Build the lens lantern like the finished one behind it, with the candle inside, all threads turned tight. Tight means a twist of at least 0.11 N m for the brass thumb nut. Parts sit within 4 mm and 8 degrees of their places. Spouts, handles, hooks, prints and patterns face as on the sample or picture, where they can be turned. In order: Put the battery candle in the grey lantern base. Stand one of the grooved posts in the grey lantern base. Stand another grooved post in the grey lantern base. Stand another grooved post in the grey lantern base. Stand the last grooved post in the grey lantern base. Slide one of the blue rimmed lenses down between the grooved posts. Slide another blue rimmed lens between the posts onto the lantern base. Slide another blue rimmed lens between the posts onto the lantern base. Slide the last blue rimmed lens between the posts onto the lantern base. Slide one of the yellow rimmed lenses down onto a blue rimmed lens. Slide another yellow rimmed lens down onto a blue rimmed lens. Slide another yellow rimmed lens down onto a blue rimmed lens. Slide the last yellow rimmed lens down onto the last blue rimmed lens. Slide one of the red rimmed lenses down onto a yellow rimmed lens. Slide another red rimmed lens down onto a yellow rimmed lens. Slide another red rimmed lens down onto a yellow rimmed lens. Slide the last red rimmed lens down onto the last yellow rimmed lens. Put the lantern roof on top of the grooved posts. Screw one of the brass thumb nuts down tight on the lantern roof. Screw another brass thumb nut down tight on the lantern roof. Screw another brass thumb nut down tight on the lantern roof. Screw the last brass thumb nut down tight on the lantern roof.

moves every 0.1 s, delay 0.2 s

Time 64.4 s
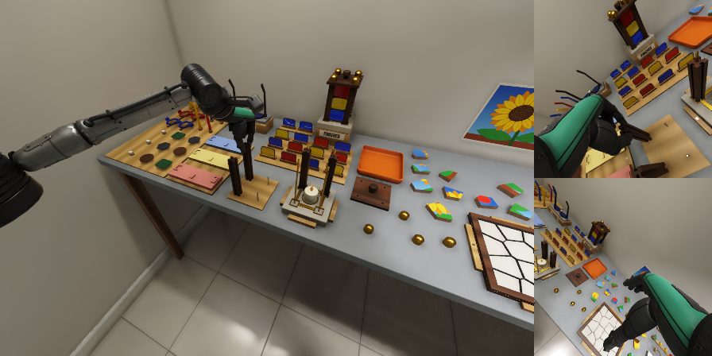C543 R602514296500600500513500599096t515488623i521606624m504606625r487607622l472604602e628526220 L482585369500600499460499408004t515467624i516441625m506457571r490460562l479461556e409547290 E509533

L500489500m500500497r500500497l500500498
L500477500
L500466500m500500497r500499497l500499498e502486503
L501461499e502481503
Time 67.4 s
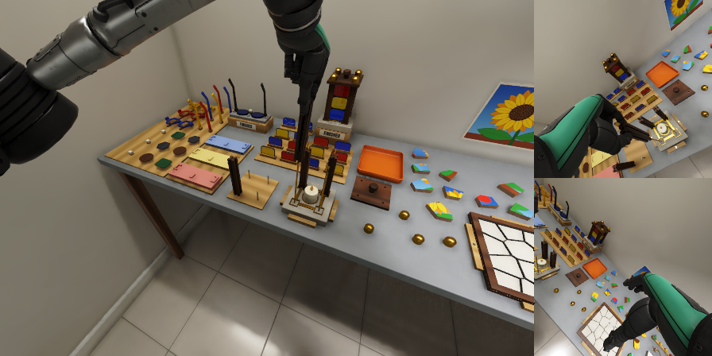C543 R602514296500600500513500599096t515488623i521606624m504606625r487607622l472604602e628526220 L516545340496600497460496408004t515467624i516441625m506455562r490457555l478458551e430525298 E509533

L500504500
hold
hold
hold
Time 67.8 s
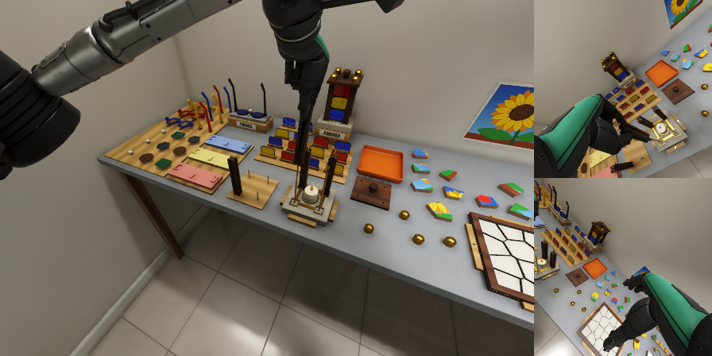C543 R602514296500600500513500599096t515488623i521606624m504606625r487607622l472604602e628526220 L516547340496600497460496408004t515467624i516440625m506455562r490457555l478458551e430526299 E509533

hold
L498506499501499499500
L496513498501498497500
L495521498501498496500
L495526499501499497500
L497533499501499498500
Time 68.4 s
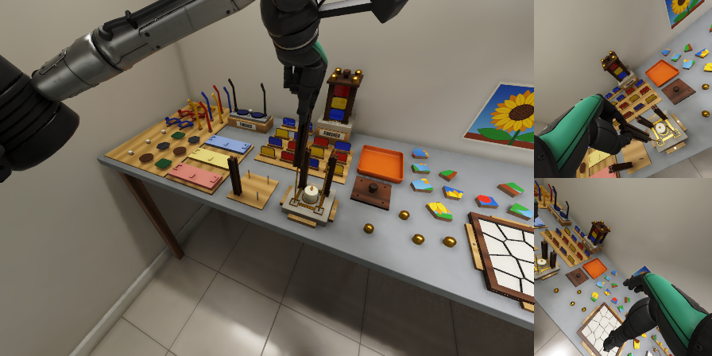C543 R602514296500600500513500599096t515488623i521606624m504606625r487607622l472604602e628526220 L515551340499600499462498408004t515467624i516440625m506455562r490457555l478458551e427529298 E509533

L499539499
L500542500e492517498
L500541500
L499535499
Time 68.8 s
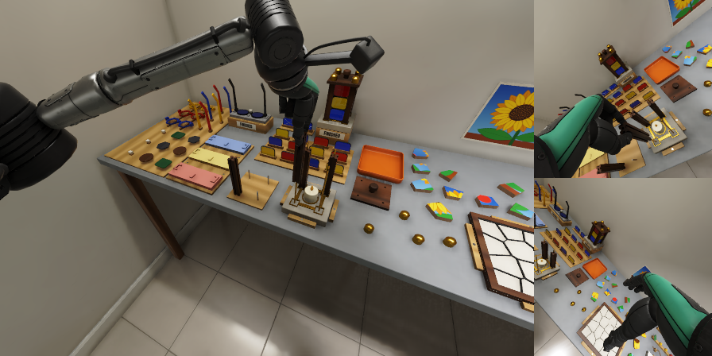C543 R602514296500600500513500599096t515488623i521606624m504606625r487607622l472604602e628526220 L515564340501600499463500407004t515467624i516440625m506455562r490457555l478458551e423537298 E509533

L499529499
L500520500
L500513500
L500506500
